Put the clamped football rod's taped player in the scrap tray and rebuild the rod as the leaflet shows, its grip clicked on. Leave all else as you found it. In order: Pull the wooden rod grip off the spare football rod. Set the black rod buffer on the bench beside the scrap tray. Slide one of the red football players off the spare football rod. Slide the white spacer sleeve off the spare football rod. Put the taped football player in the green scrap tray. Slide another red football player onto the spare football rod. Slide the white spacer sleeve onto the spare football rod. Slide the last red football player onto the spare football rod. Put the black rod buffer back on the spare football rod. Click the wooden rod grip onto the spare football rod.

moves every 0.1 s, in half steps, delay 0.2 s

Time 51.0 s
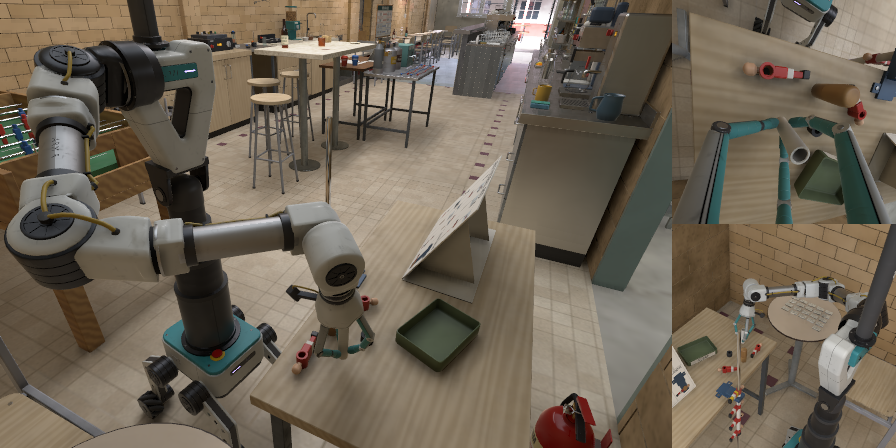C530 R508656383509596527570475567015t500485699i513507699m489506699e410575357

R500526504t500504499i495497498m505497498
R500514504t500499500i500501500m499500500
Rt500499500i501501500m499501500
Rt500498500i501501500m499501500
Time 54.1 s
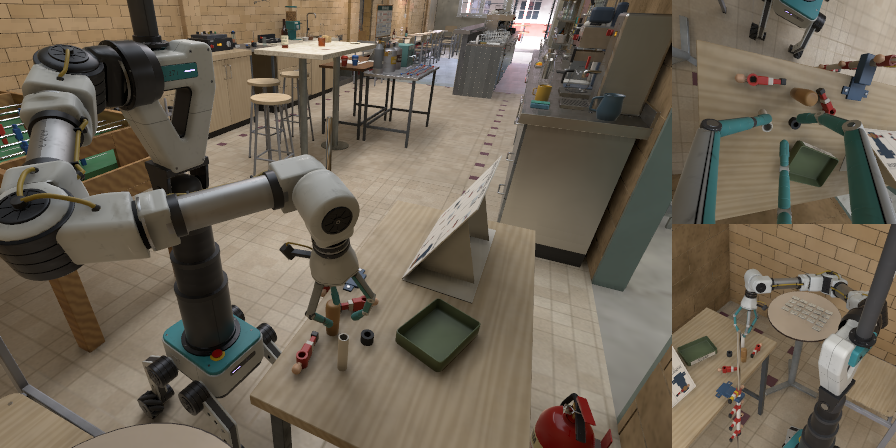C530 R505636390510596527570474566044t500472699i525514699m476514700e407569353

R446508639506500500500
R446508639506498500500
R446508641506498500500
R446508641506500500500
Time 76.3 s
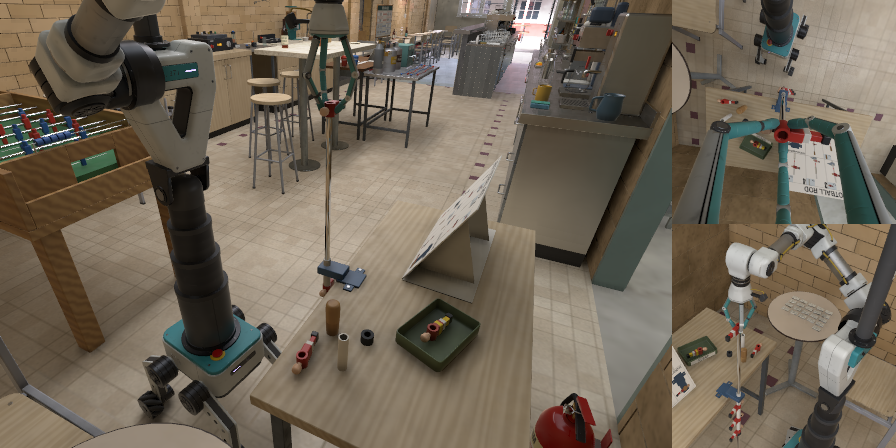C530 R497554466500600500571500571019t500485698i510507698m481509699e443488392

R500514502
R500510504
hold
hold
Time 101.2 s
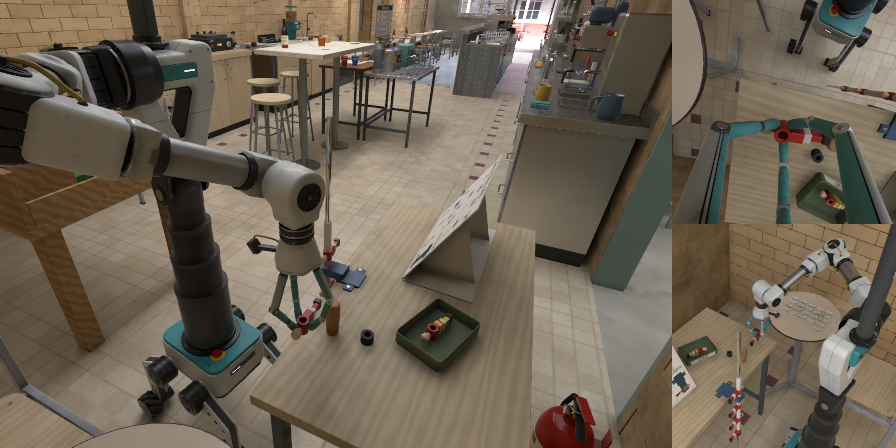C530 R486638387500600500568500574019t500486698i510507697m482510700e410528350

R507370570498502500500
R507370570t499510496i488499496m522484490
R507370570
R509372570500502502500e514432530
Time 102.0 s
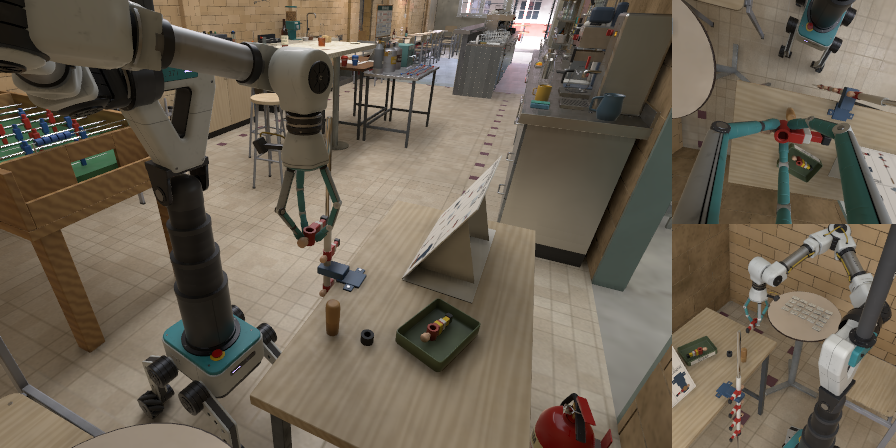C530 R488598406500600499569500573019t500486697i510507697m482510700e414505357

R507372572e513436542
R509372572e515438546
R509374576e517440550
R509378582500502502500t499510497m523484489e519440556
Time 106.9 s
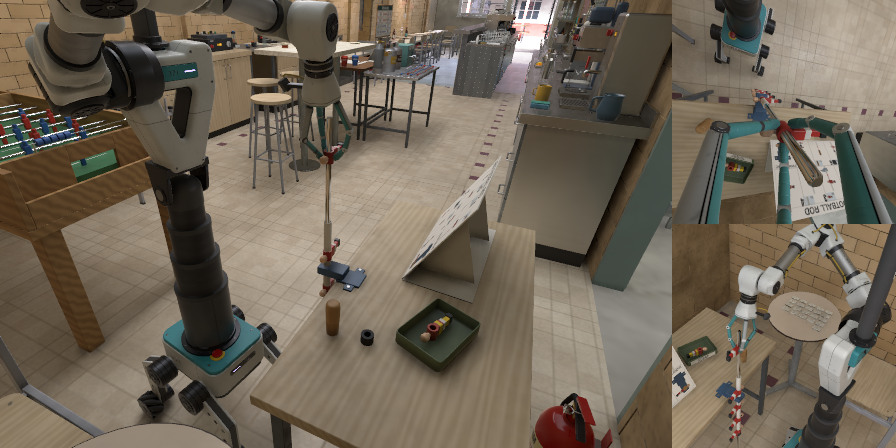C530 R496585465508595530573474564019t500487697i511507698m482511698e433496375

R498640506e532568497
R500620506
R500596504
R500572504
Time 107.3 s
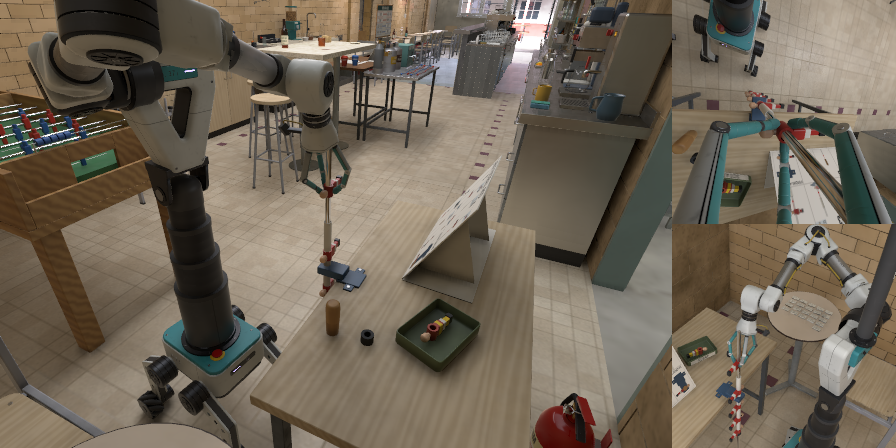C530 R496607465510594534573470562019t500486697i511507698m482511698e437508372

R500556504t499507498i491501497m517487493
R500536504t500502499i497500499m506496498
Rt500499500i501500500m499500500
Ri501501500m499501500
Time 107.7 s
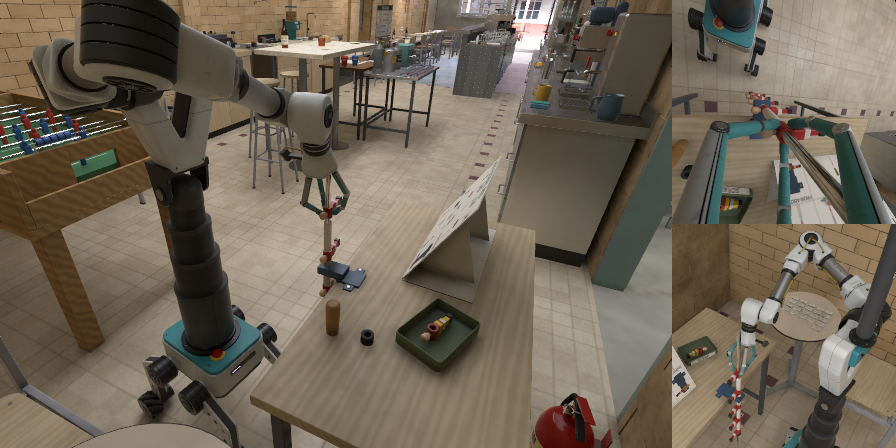C530 R496620465510593534573470562019t500486697i511507698m482511698e441515373

Rt500498500i502502500m499501500
Rt500498500i502502500m499501500
Rt500493500i507505500m496503500
Rt500489502i510506501m494503501
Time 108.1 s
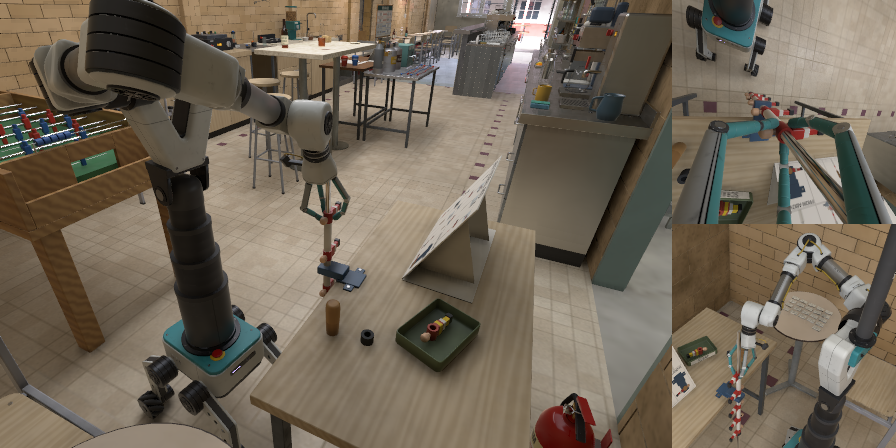C530 R496623466510593534572470562023t500484697i512507698m479512699e441516373

Ri509505501
Ri506503501m499500501
Rm501499500
Rt500499500
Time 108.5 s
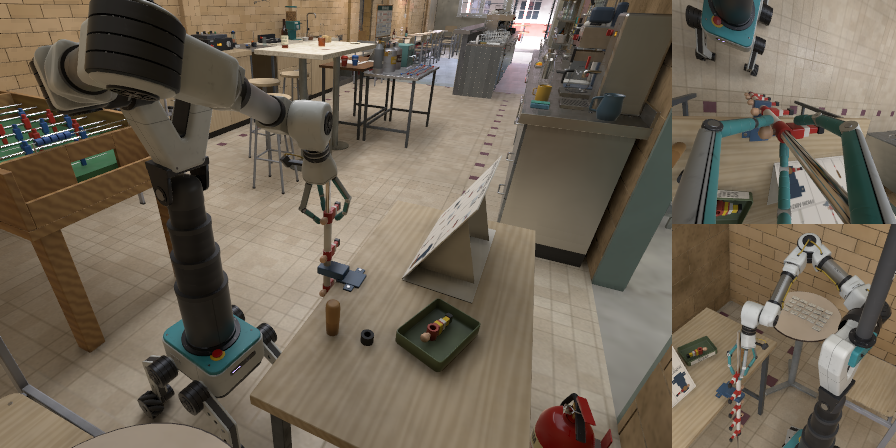C530 R496623465510593535572469562041t500474699i521513699m474515700e441516373

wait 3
R500492504500514504500
R498482506502524508500
R496460504502522508500e488472498
R490442498
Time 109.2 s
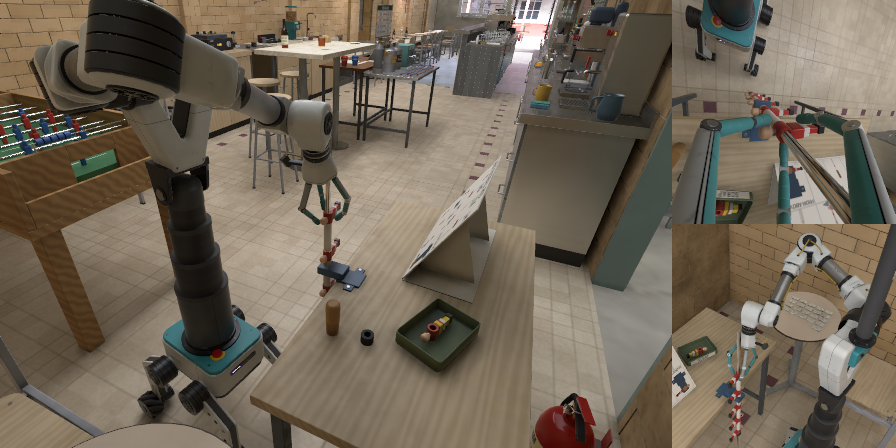C530 R496623465510593534573470561044t500472699i524514699m475514700e441516372

R474438480500502502500
R457448461498494498500
R439458439498488496500
R433466425496484496500e409482438
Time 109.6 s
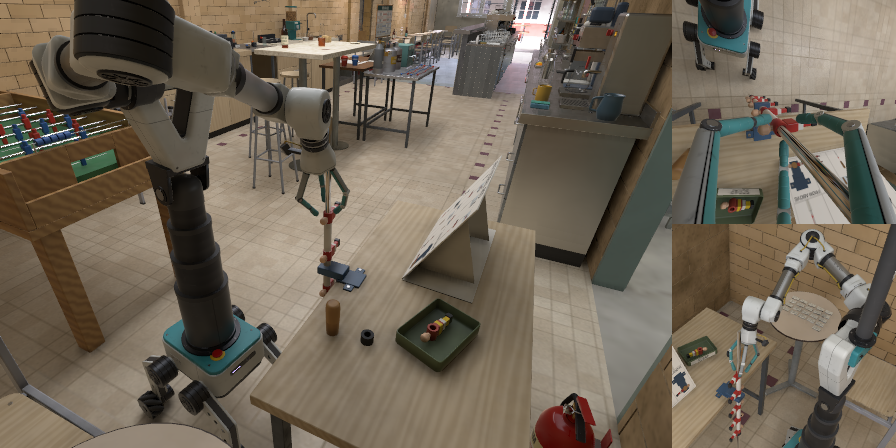C530 R495616465510593534580472553044t500472699i524514699m475514700e438511372

R451484415494484498500e419490447
R479508412490486500500e443502461
R517534412488490502500e476514480
R547554413484494504500
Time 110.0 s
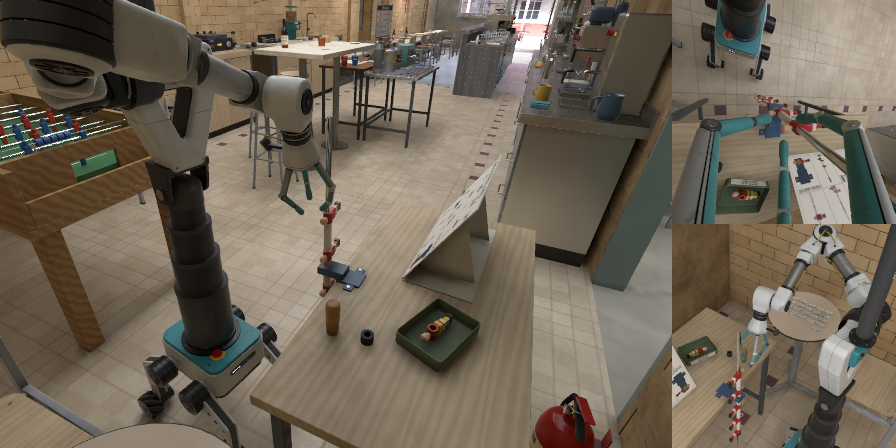C530 R486610454510594534575471559044t500472699i524514699m475514700e426508363

R568566411482496504500
R578572411480498504500
R580576409480498504500e544540517
R580576407480498504500e548542521
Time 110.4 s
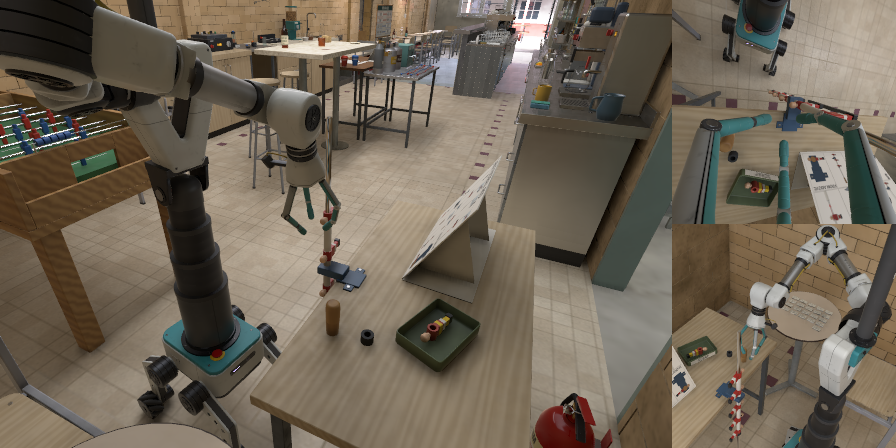C530 R491617439508596528573476564044t500472699i524514699m475514700e424511361

R580578407480498506500e550542525
R580576407480498504500e554546529
R580576409480500504500
R579576411480500504500
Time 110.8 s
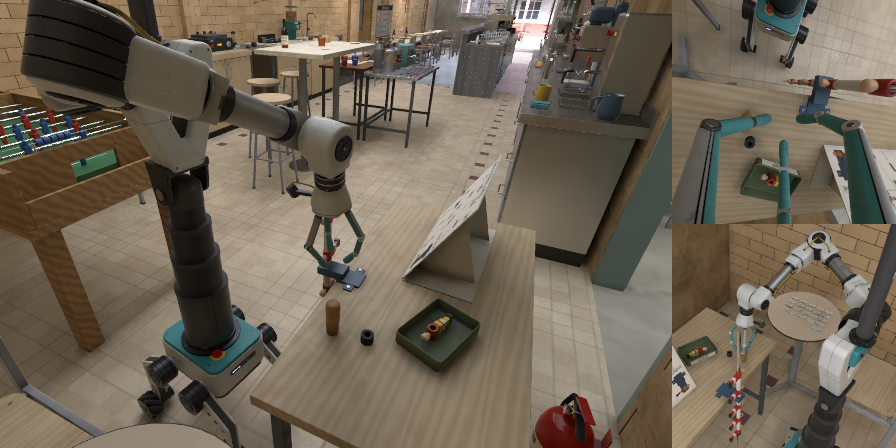C530 R503630424505598518572484567044t500472699i524514699m475514700e432518364

R573580417480498504500
R563582429480498504500
R545576449482498502500e543552537
R528562470486500502500
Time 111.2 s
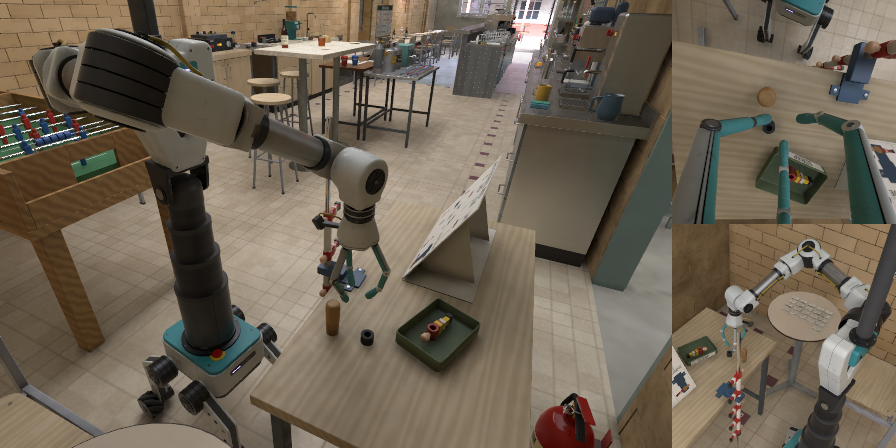C530 R515642409501600508572493569044t500472699i524514699m475514700e440526369

R514540488
hold
hold
hold
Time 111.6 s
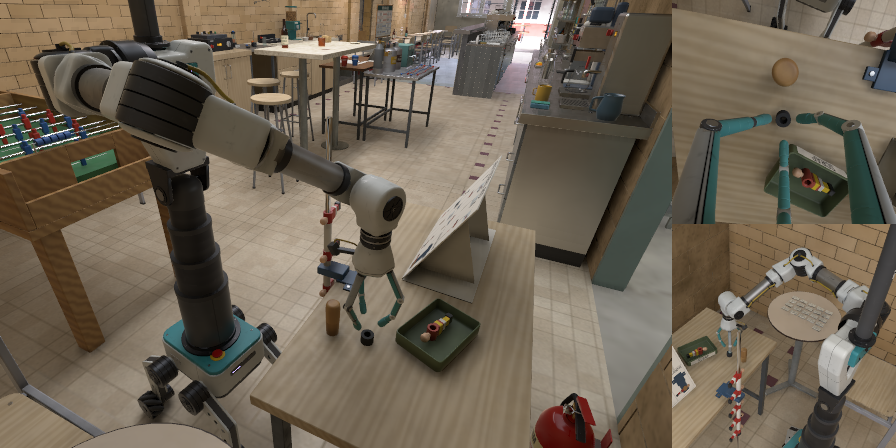C530 R521653401499600501572500570044t500472699i524514699m475514700e446533374

hold
R498512502
R500526502
R500542502
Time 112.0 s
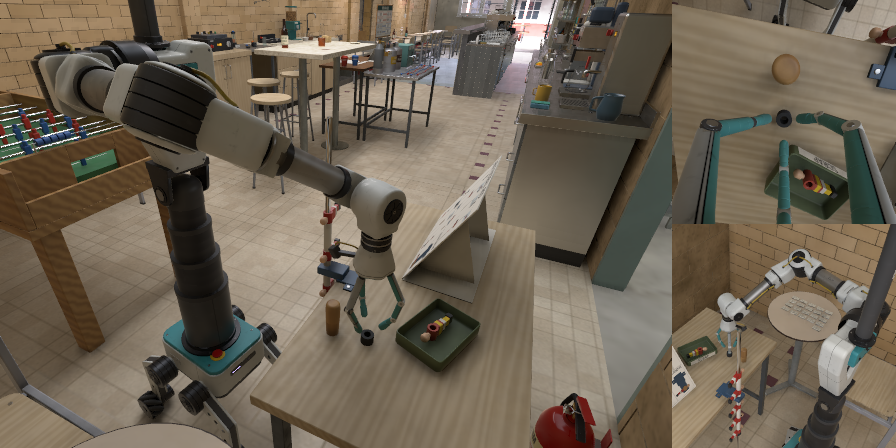C530 R522654401500600500572500570044t500472699i524514699m475514700e447534375

R500550502
R498548502
R500538502
R500524502
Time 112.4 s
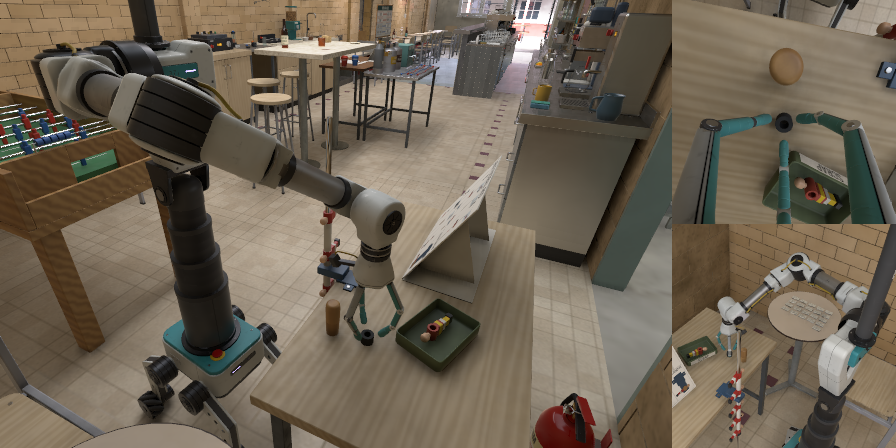C530 R522661401499600500572500570044t500472699i524514699m475514700e448538376

hold
hold
Rt500502500i498499500m503499500
Rt500508500i493496500m508496500
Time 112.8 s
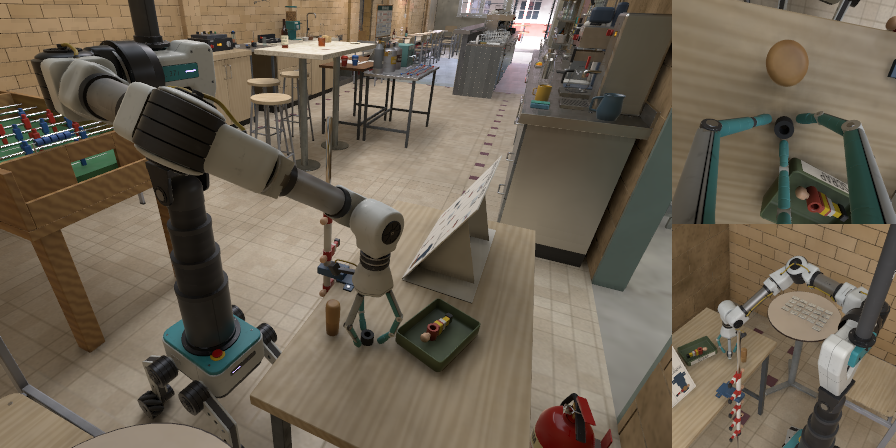C530 R522665401500600500572500570044t500472699i524514699m475514700e448542376

Rt500511500i490494500m511494500
Rt500501500i498499500m502498500
Rt500506498i491495497m509495497
Rt500512496i484491494m516491494
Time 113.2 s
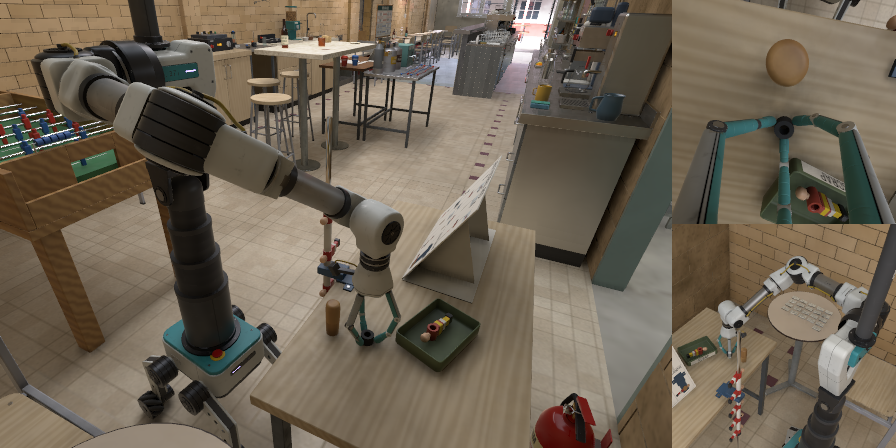C530 R522665401500600500572500570027t500480699i517510700m483510700e448542376

Rt500517495i479488492m521488492
hold
Rm520489492
hold
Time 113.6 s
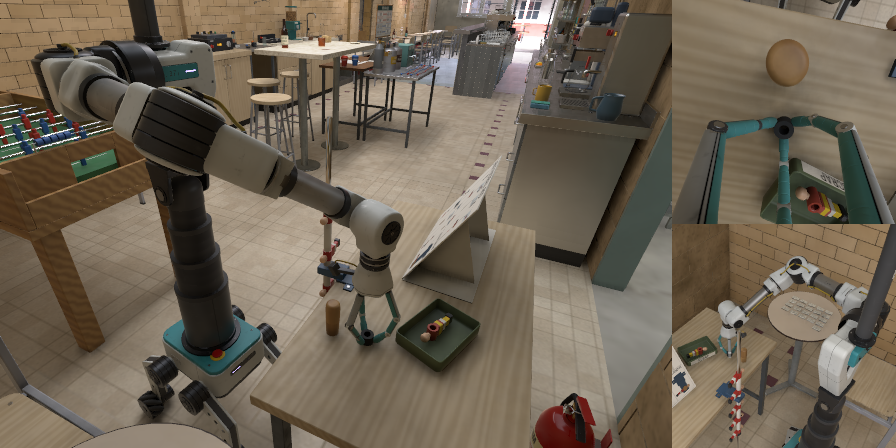C530 R522665401500600500572500570024t500482698i516509699m484509699e448542376

hold
Rt500513496
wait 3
R500474502e500480500
R500448502
R500410502
R498384504500498500500
R496364508e478418484
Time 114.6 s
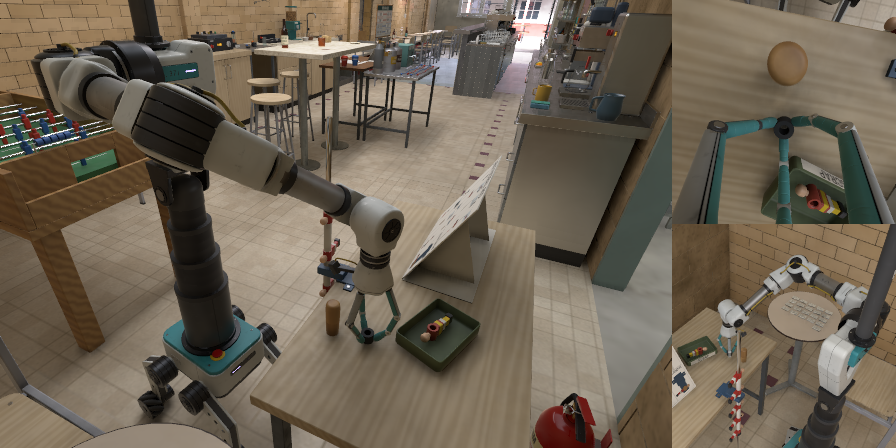C530 R522662401500600500572500570024t500482698i516509699m484509699e448540376

R494356514
R490354526i479490492m521490492
R485356536e478416498
R483358544e478414504
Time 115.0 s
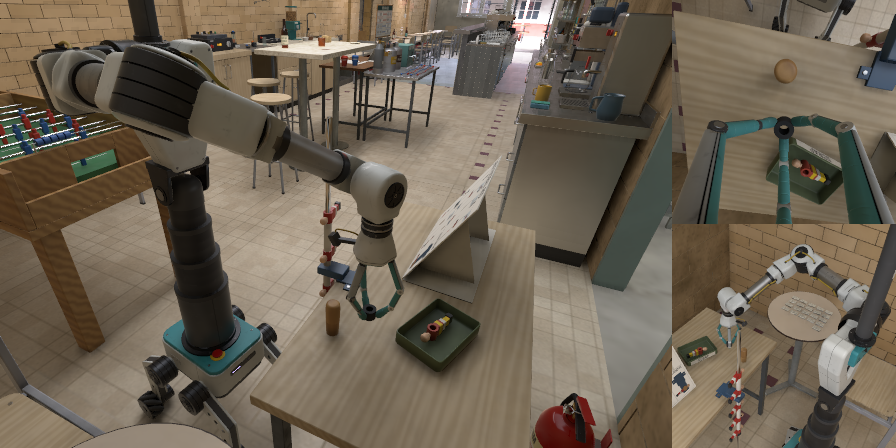C530 R522643401500600500571500570024t500482698i516509699m484509699e445527373

R481358552e482414512
R479360554e480420512
R479360556e478424514
R479360554e478428516
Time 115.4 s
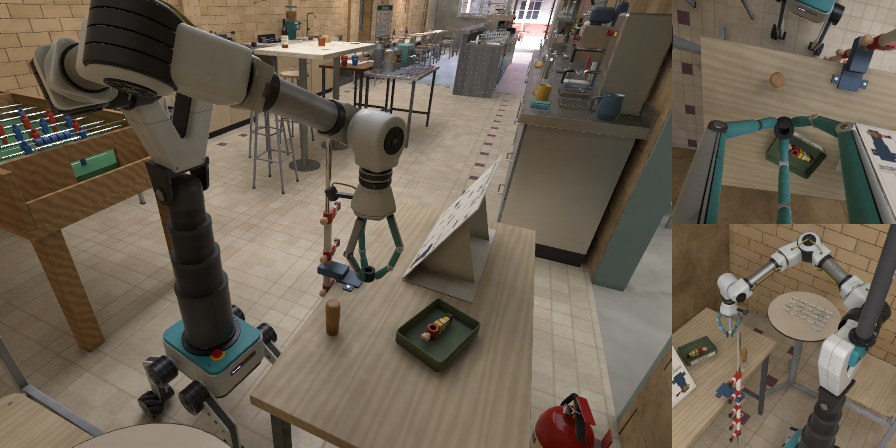C530 R519621407501600500571500570024t500482698i516509699m484509699e441513373

R479360554e478430518
R479360554e478432520
R479360554e478432524
R479362554e480436526
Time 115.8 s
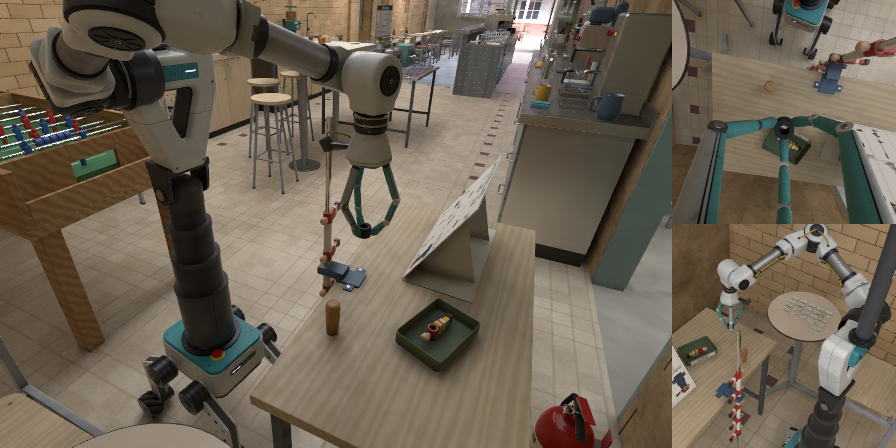C530 R516600415501600500571500570024t500482698i516509699m484509699e437501376

R479362554e480438530
R477362558e481440532
R475364564e483442536
R471372576e485442542
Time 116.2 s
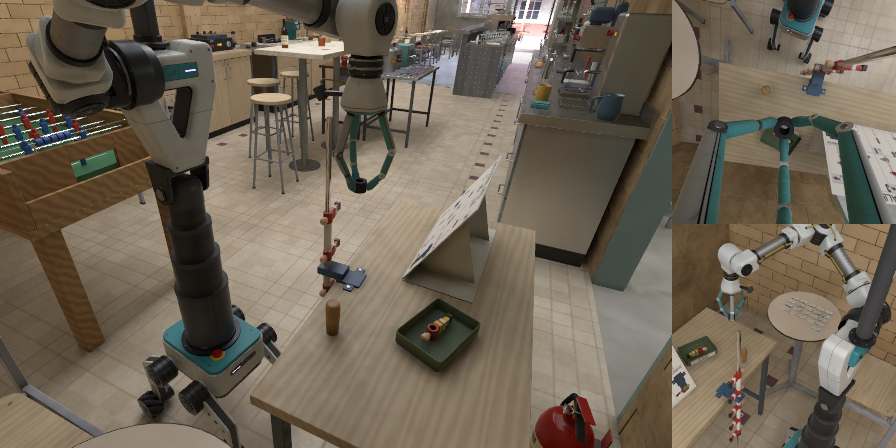C530 R513578423500600500571500570024t500482698i516509699m484509699e434490380

R467386587
R460408603
R456430617
R452454627i479490492m521491492e501458558
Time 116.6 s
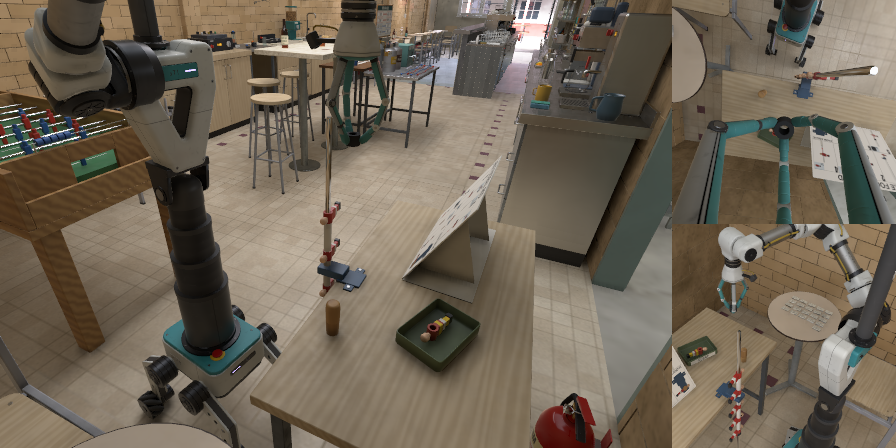C530 R509558433500600500571500570024t500482698i516509699m484509699e431480386

R452476627e505464558
R456496615e507472552
R464512595
R475524566
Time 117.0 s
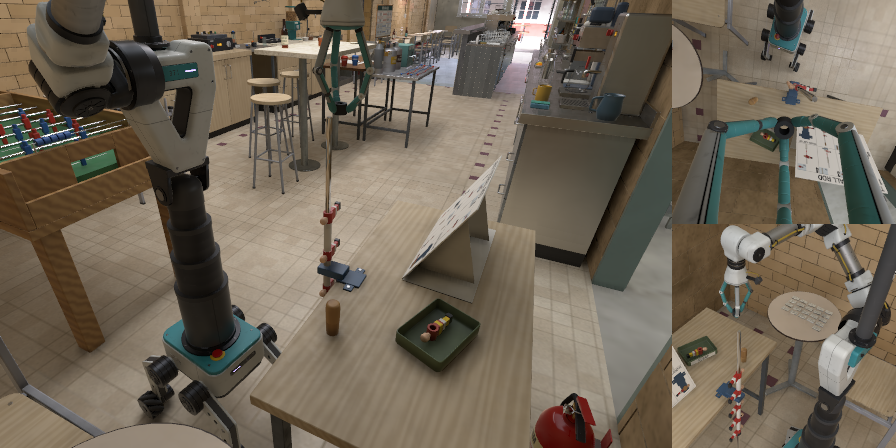C530 R502549452500600500571500570024t500482698i516510699m484510699e431473395

R483528540
R492522520
hold
R498504506
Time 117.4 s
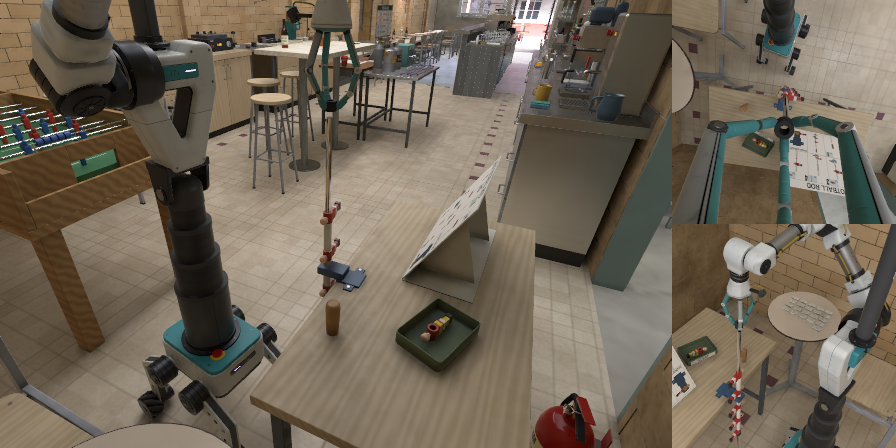C530 R498552464500600499571500570024t500482698i516510699m484510699e433471401

hold
hold
Ri478491492
R500500502
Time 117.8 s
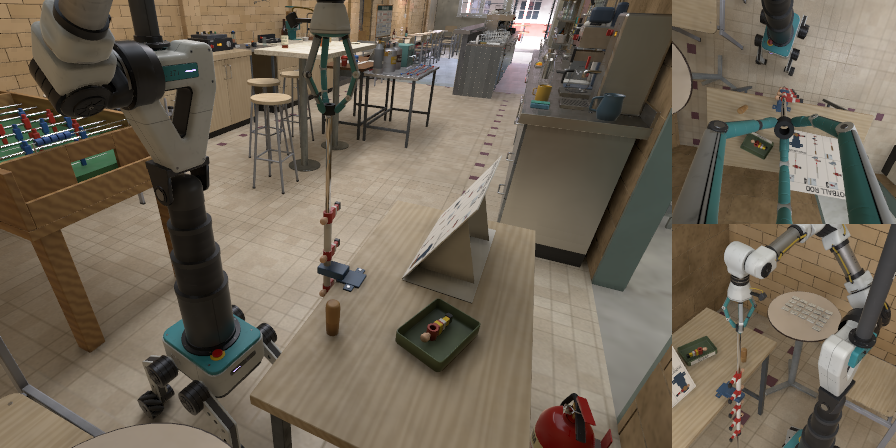C530 R497554465500600500571500570024t500482698i516510699m484510699e433472400

R502502502
R502506502
R502508502
R502512502
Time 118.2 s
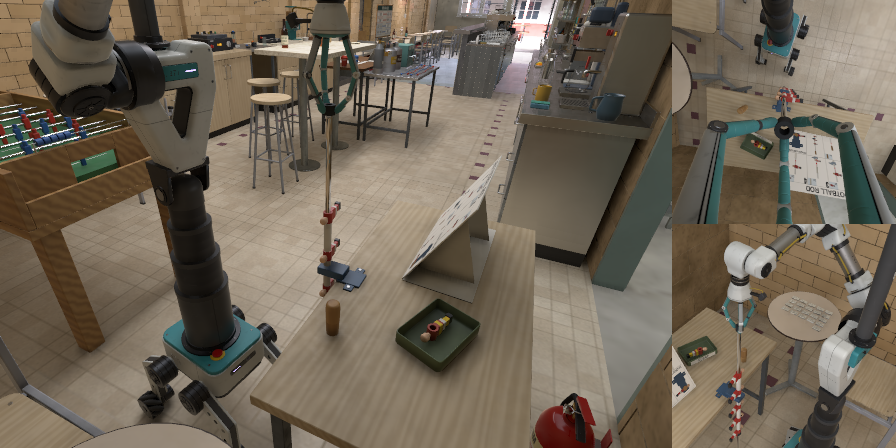C530 R497554465500600500571500570024t500482698i516510699m484510699e433472400

R500514504
R500514504
R500514504
R500512504
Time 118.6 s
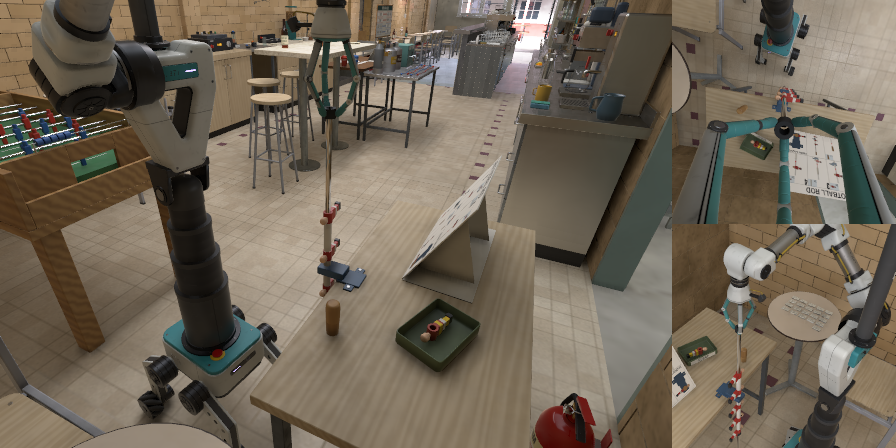C530 R498556465500600500571500570024t500482698i516510699m484510699e434473400

R498508504
hold
hold
hold
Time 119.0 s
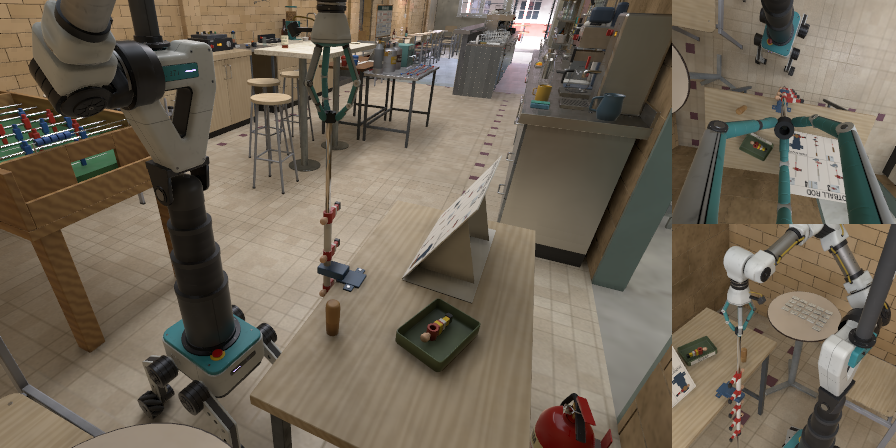C530 R498558465500600500571500570024t500482698i515510699m484510699e434473400

R500518502504500498500e498504492
R498538500508500496500
R498566498518500494500
R496584494530500490500
R496598492538500489500e486566400
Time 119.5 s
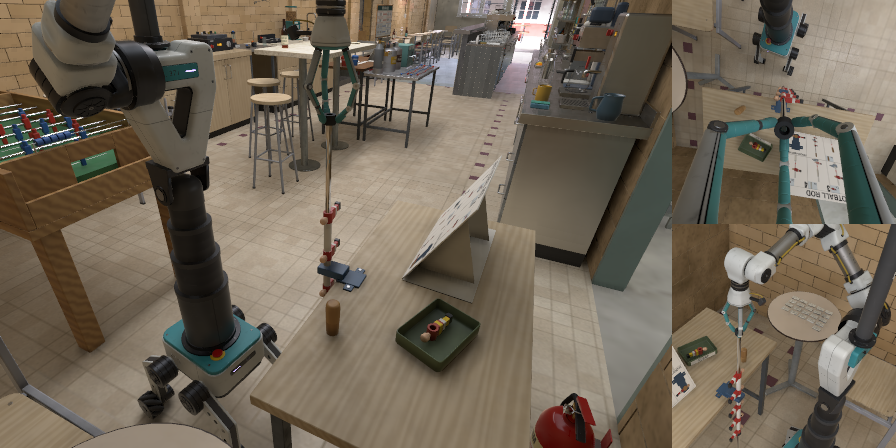C530 R498560465501600501571499570024t500482698i515510699m484510699e434474399

R496606492542500487500e482576394
R496612494540500489500e486580406
R496618496534500491500e493582422
R498626500t500510498i477489491m522490492e509574448
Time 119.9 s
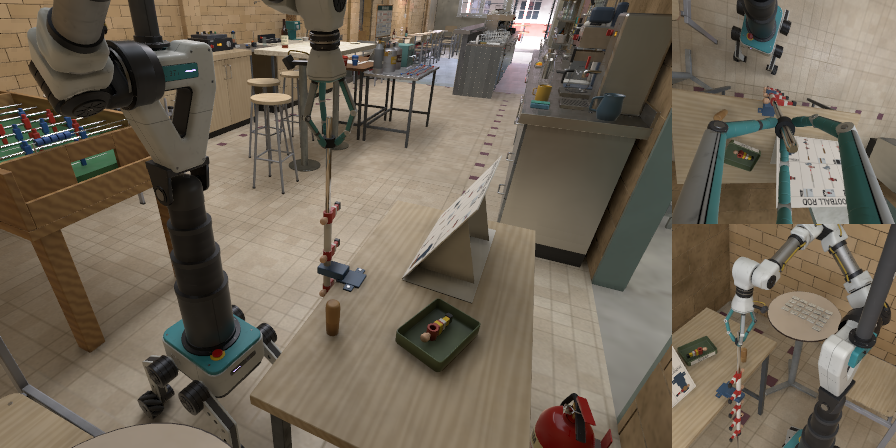C530 R498574464506598519571483569024t500483698i516510699m485510699e432482386

R498632502512500496500e522566472
R500630504e532558491
R500622504e534552499
R500602504i476491490m520489492e530546500
